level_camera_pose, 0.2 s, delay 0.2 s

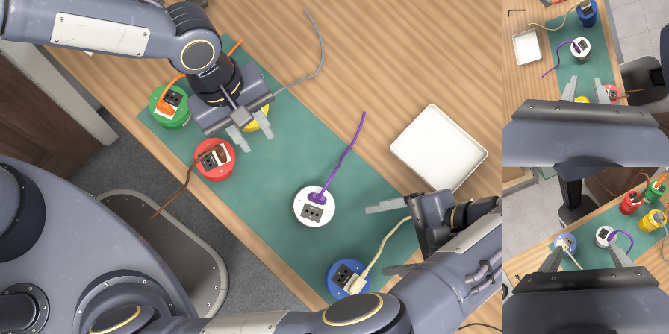R 202 858 60, -65 75 -6, -25 -14 96, 87. L 5 827 215, 37 86 -34, -86 19 -47, 30. Camera 1034, 0 98 20, 100 0 0
R551715265435575494475486596087 L501707304537586466414519453030

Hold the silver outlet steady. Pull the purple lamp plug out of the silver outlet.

R551727273419559502497492600087 L506713298555577468437512423030
